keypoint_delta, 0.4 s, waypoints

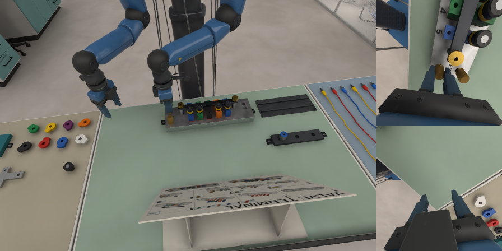R -358 572 529, 0 100 0, -39 0 -92, 60. L -124 594 543, 0 100 0, 12 0 -99, 24. Base. Camera 659, -6 80 60, 100 7 0

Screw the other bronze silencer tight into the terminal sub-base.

R500500500500500500500500500 L499500501471501521530501477 B500500500
